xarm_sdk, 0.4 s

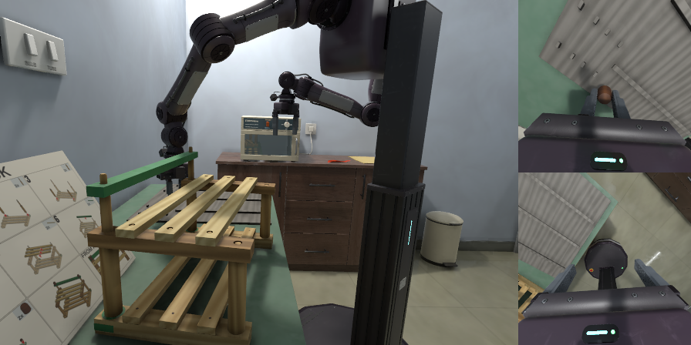R 376 -13 282, 0 0 -100, 0 -100 0, 110. L 409 475 70, 0 0 -100, -10 -99 0, 26. Base. Camera -474 917 367, 72 -67 -21, -67 -74 3
right.set_servo_cartesian([375.8, -13.3, 282.2, 179.9, 0.1, 0.0])
right.set_gripper_position(850)
left.set_servo_cartesian([409.3, 474.6, 70.3, -179.8, 0.1, -5.9])
left.set_gripper_position(203)
base.move(0.0, 0.0, 0.0)

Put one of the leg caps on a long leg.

right.set_servo_cartesian([375.8, -13.2, 282.2, 179.9, 0.1, 0.0])
left.set_servo_cartesian([368.2, 537.8, 121.2, -179.9, 0.2, -5.9])
left.set_gripper_position(10)
base.move(-0.3, 0.0, 0.0)
